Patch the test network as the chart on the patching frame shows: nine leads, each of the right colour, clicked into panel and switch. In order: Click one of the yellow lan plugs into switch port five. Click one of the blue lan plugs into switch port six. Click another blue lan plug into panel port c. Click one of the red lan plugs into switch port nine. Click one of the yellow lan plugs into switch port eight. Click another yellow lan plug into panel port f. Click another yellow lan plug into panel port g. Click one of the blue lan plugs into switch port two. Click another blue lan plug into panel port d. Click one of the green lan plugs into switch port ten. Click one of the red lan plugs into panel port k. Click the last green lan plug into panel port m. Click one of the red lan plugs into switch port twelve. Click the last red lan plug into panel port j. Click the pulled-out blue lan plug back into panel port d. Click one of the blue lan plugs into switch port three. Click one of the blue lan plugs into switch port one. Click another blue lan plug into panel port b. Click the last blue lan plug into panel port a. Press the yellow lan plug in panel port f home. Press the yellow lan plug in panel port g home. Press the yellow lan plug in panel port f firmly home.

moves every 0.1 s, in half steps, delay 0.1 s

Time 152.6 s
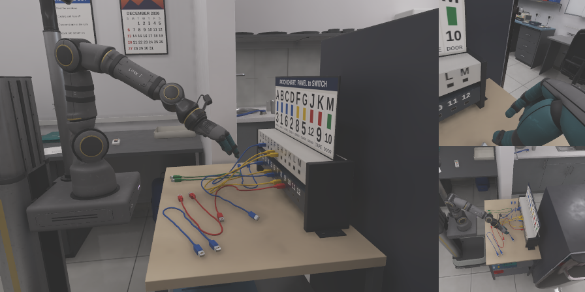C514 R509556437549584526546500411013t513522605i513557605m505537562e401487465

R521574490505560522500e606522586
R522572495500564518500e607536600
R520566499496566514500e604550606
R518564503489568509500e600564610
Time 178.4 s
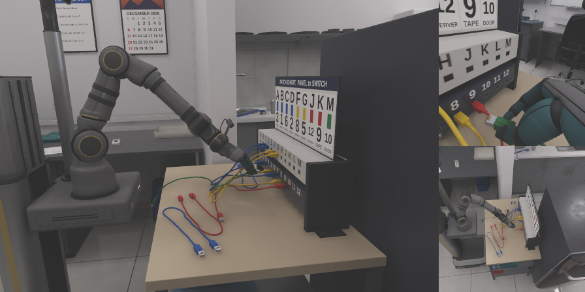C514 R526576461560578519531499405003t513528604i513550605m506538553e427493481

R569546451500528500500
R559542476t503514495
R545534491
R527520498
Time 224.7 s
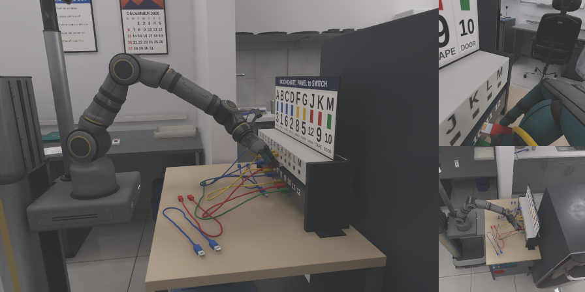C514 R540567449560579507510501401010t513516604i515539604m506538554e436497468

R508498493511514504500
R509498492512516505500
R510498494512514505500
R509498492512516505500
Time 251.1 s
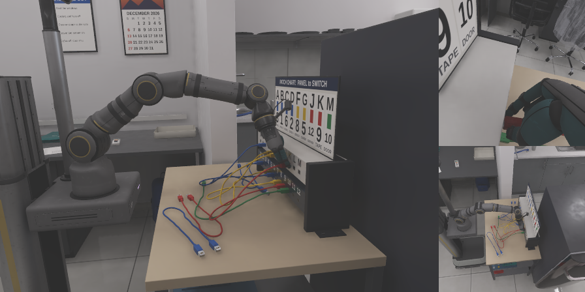C514 R549567451547587516484526405000t501535601i515553606m506537553e451511468

R486504502489486494500t500498500i499500499
R476500500480476486500t500497500i500500499
R469498498473470481500t505491502i500503500m500499503
R465496496470468481500t508491503i500503500m500500505
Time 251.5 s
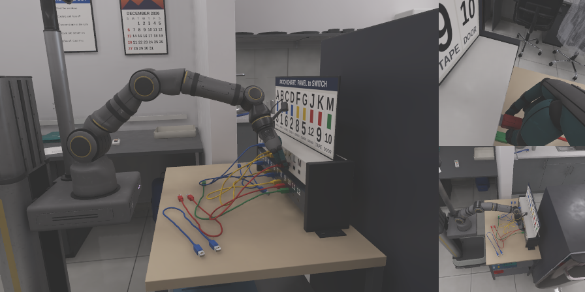C514 R547567451550586514492520402003t501531601i513556605m506537553e445505469

R466498495472470482500t508493502i499503500m500500505
R470500496477474486500t506497501i499500500m499500505
R480500499484482490500t504499501i499498500m499500504
Rt503499501i500498500m500499503
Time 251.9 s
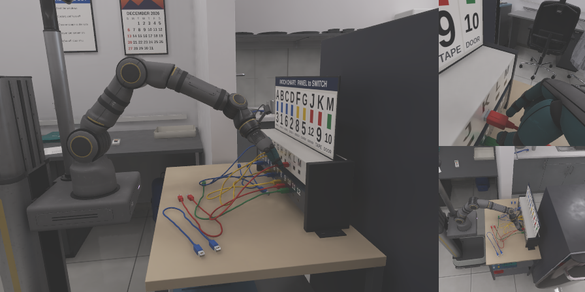C514 R543566451555583510508507401012t509523604i513559605m506537559e439499470

Ri500498500m500500502
R499500498500498500500
hold
hold
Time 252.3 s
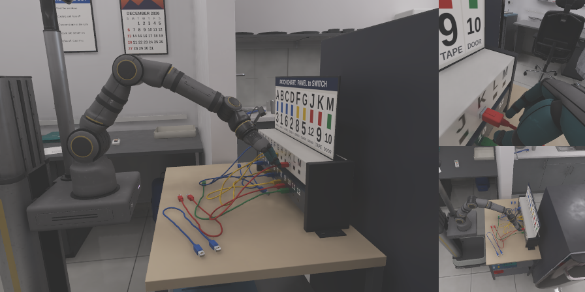C514 R541566451557582509512503401012t512522605i513557605m505536562e437498471

R500500500
Rt500503500i500497500
R502500499t500506500i500495500
R502498496i500495500
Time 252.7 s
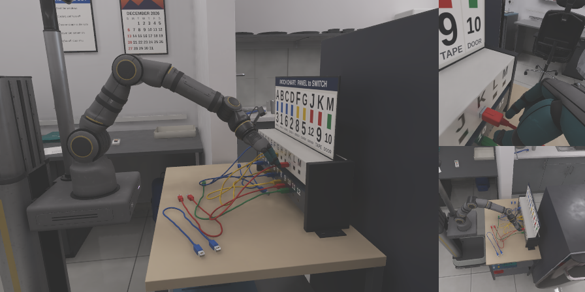C514 R541567451557582510513503401010t512524605i513555605m505537562e437498471

R500498494t500506500i500495500
R499498493t501505500i501495500
Rt501505500i501495500
Rt500505500i501494500
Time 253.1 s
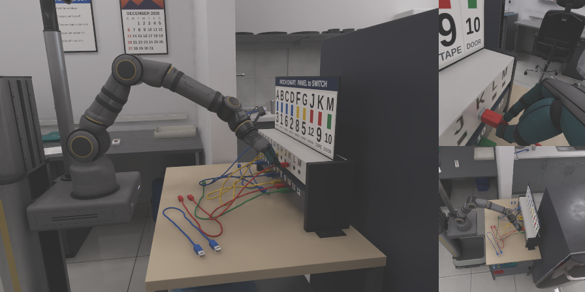C514 R541566450557582510513503401000t513531605i513549606m505537562e437498471

R500498497t500501500i500496500
R502498499t501511496i502489496m500500499
R504498499t502521490i503481490m500500497
R508500501t503526489i505477488
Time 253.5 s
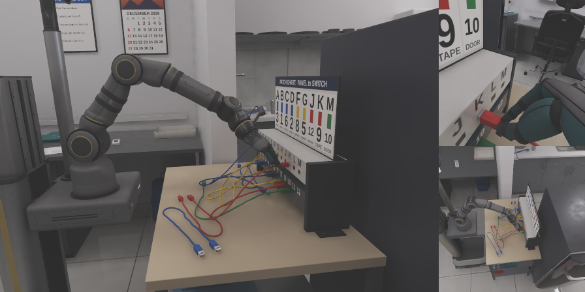C514 R541566450557582510513503401000t513532605i514546606m505537561e437498471

R511500501t502518493i502483493m500500497
R515502503t501509497i501488496m500500497
R517504504t502510496i503487495
R520504504t502511496i503486494m500500498
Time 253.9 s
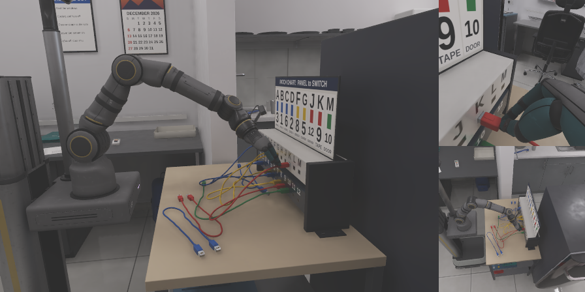C514 R541565449557582509512503401000t512538603i514545606m505537557e437498470

R524506506t502512495i501485493
R526508506t503514494i498484492
R523508502i497491495
R524508498t508510496m500500499
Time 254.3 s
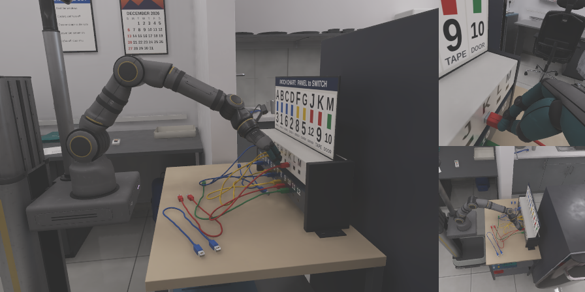C514 R543565451557582510513503401000t506542601i516531599m505537556e439499470

R526508496t509511496i500497499
R529510496t510506498i500501501
R529510496t511501501i499507503m500500501
R529512496t511498502i498509504
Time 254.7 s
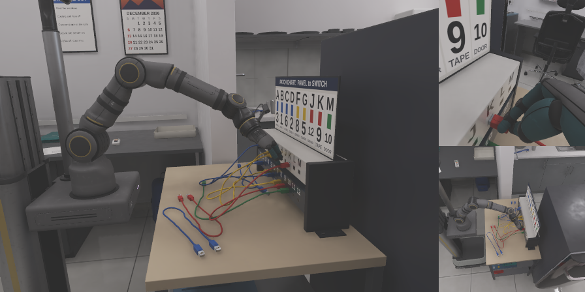C514 R545564451556582510512503401000t500542600i516532600m505537555e440500470

R504504499500500500500t513497503i498510504m500500502
R500506500
hold
Ri500502501
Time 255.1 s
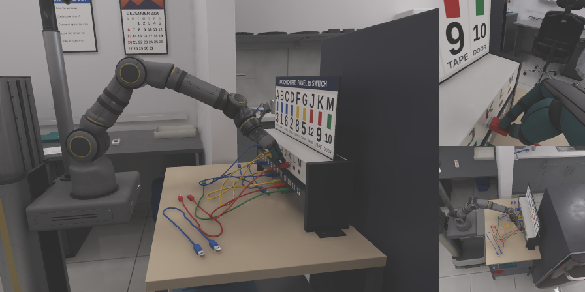C514 R545564450556583509512503401000t501539601i515539603m505537557e440500470

hold
hold
R505506503t512507499i501495498
R504506502t512508499i501494498
Rt511508498i501493497
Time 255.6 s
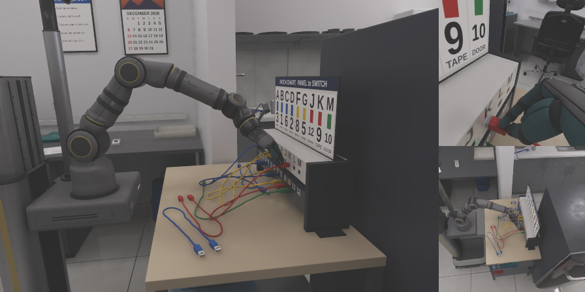C514 R544564450556582509512503401000t502539601i515539603m505537557e439500470

Rt510508498i500495498m500500499
Ri500496498
Rt510509497i501497498
Rt510510496i501497497m500499499
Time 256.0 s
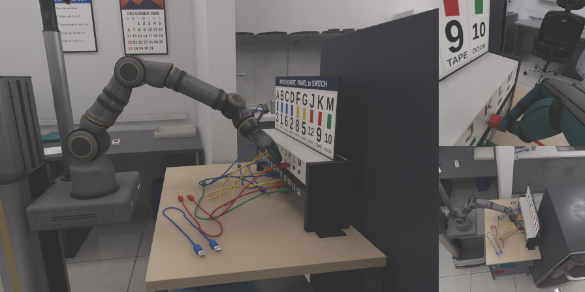C514 R544565451556582509512503401000t504542601i516532601m505538557e439499470

Rt510511496i500497498
Rm500500499
R502502496t509503499i499505502m500499500
R499502496t508490503i498516506m500500502
R499502496t507481504i497525507m500498504
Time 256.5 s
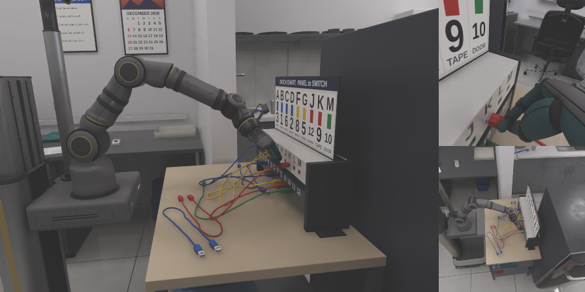C514 R543565451556582510512503401000t505542601i516532600m505537557e439499470

R500504497t507480504i497522505m500500505
R504508499t509480503i497520503m500500504
R506512498499500498500t505489501i497516502
R507516496497500497500t501498500i497516502
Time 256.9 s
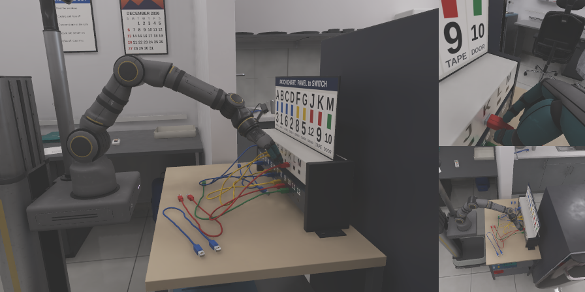C514 R543564451557582509512503401008t513521604i514548603m505537562e438499470

R507518496t499502500i497516503
R509520495496500498500i497517503
R509522495i497518503
R509522495i497519503
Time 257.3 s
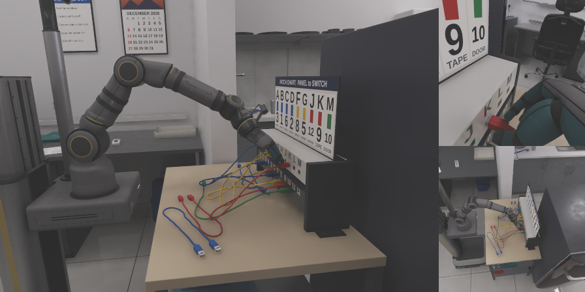C514 R544565450558581508512501401011t513522605i513553604m505537562e439499471

Ri500501500
Ri501491500
Ri502490499
hold
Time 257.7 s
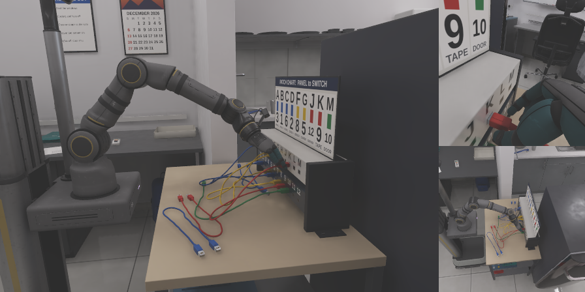C514 R545567450558581507512500401014t513522604i512561606m505537562e440500471

hold
Rt500504500i500496500
R500498500
Rt500504500i500496500
Rt500504500i500495500
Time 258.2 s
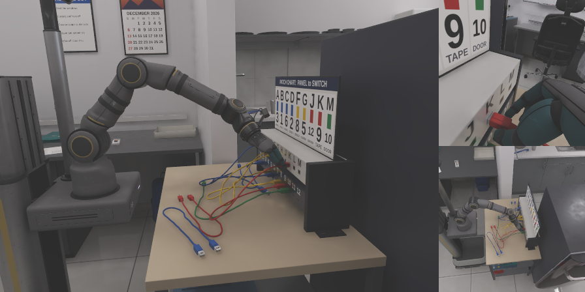C514 R545567450558581508512500401009t513525605i513555605m505537562e440500471

R501498502503508500500t500504500
R505498503508518501500i500495500
R507498505511526501500t500508498i501493498
R508500506511524501500t503522491i504478490m500500498
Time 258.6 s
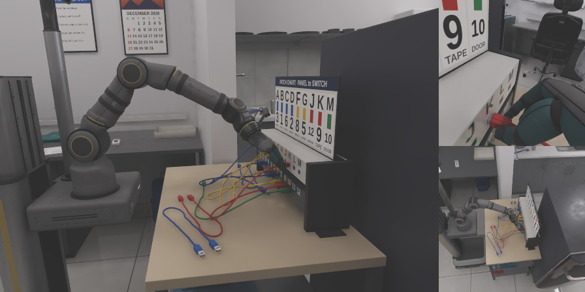C514 R545567450558581507509502400005t513527605i513552606m505537562e440500471

R511500506510518502500t505534481i507467480m500500497
R511500506508514501500t507536478i508465476
R512500505508512501500t508536478i508464476m500500497
R515500505508510501500
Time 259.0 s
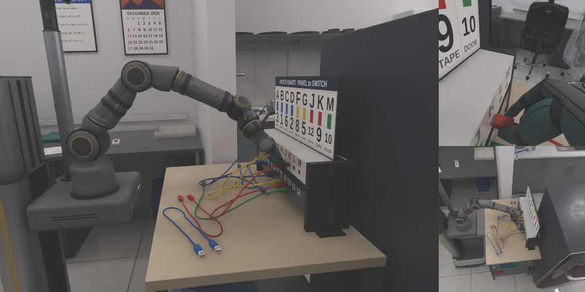C514 R546567451558581504497507400000t510531604i513550605m505537560e443503472

R517502507508510501500m500500497
R517502507508510501500t510535479
R517502507508510501500
R518502508508510501500m500500498
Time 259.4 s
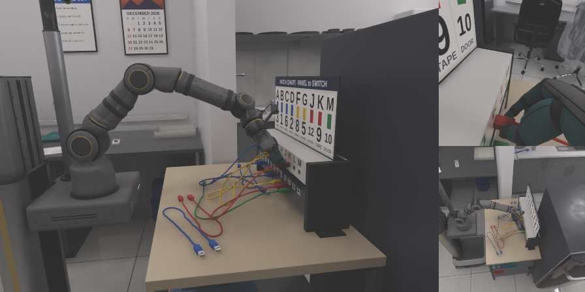C514 R547567451558581504491512401000t509531603i513550605m505537557e445505471

R518502508507508499500
hold
Rt514534479m500500498
R514504507
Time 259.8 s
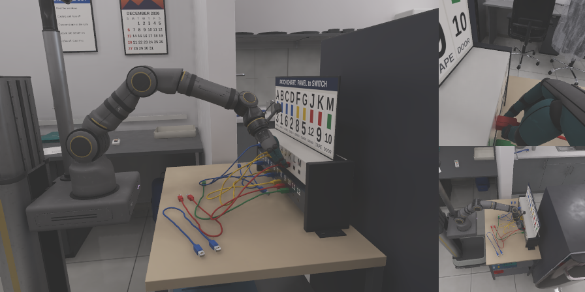C514 R547566451558582504485515402000t506532603i513551605m505537555e447506471

hold
hold
R507504505t509518493i504479491
R501504504t500499500i500499500
R504504505i500501500
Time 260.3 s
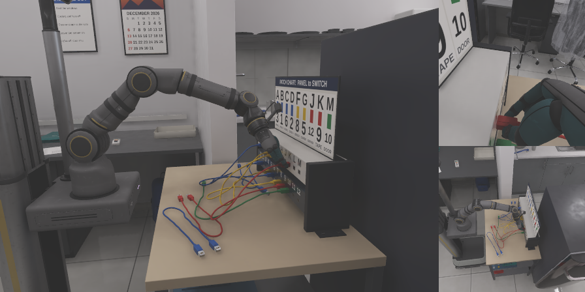C514 R547566451558581504485515402000t506532602i513552606m505537553e447506471

R503502503t500498500
R494494500t500498500i500500499
R478482495t500497500i500500499
R461470491t502492501i500504499m500500503
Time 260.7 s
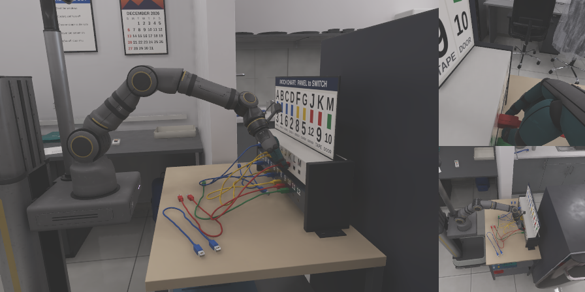C514 R547566452558581504485516402004t506530602i513556606m505537553e446506471

R451462486t504492502
R454464487t505494502i500503500m500500505
R464472489t504497501i500499500m500500505
R478484493t503499500m500500505
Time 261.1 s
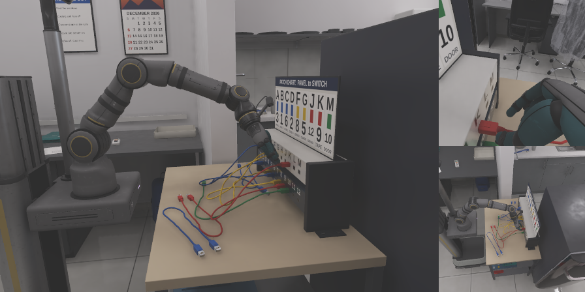C514 R540561450559581504486516402013t510522604i513559605m505537558e440500471

R489492496t502499500m500500502
Rm500500502
hold
hold
Rm500500501 B498497500
